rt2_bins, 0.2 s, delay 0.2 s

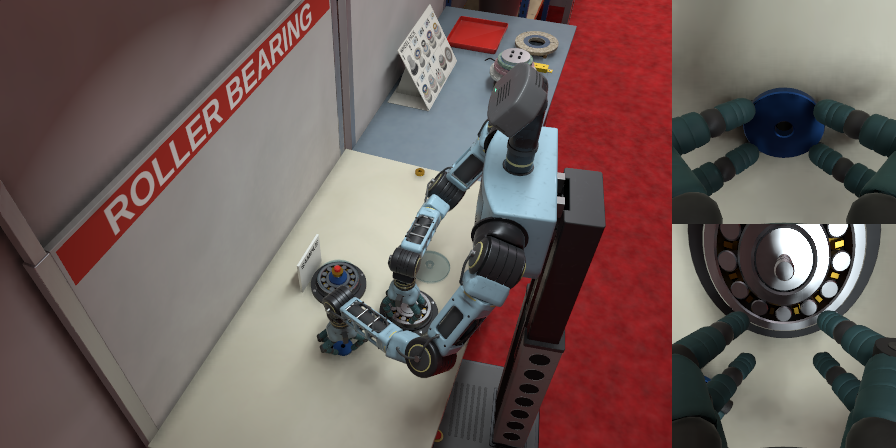R 285 93 81, 0 0 -100, -99 16 0, 48, tips 18 -33 131, 19 32 131, -19 32 131, -19 -32 131. L 439 198 2, 0 0 -100, -87 -49 0, 36, tips 19 26 111, 19 -26 112, -19 -26 112, -19 26 112. Base. Camera 146 1085 1499, 21 -66 -72, -97 -25 -5

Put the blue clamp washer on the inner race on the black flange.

0 122 94 124 128 128 128 0 128 119 122 128 137 122 128 137 122 128 119 122 127 127 136 128 128 128 208 128 128 128 128 128 128 128 128 128 128 128 128 128 128 128
